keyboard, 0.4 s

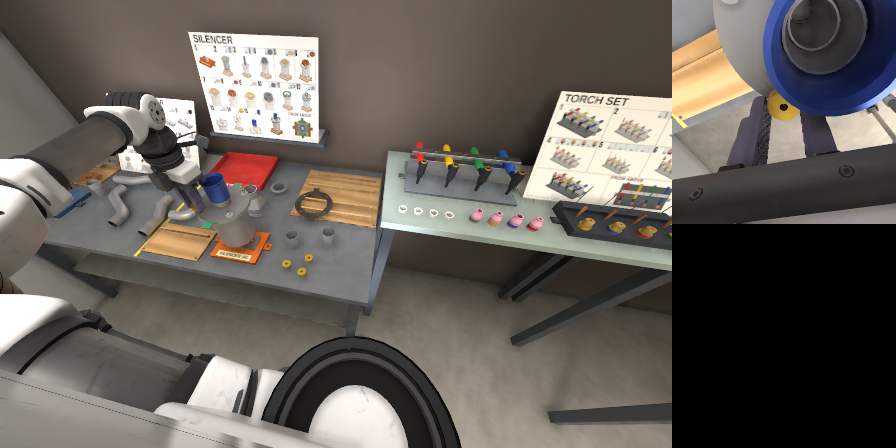R -354 400 419, 0 100 -1, 92 0 -38, 24. Base. Head 11 49. Camera 610, 0 75 66, 100 0 0

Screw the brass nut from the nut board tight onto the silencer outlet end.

> e25 x24
